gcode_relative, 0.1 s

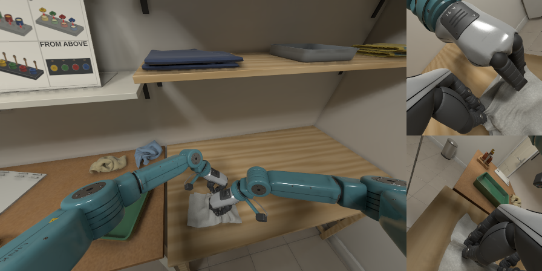R 360 -123 73, 0 2 -100, 25 97 2, 0, tips 15 34 125, 21 48 125, 6 48 126. L 444 -144 74, -1 -2 -100, 24 97 -2, 0, tips 15 -33 124, 21 -45 124, 5 -43 124. Base. Head -12 38. Camera 147 -18 633, 77 -16 -62, -21 -98 0

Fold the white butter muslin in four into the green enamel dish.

T1 G91 G1 X0.0 Y0.1 Z4.4 A0.2 B-0.1 C0.0 S0.0
T2 G91 G1 X-0.2 Y0.0 Z3.7
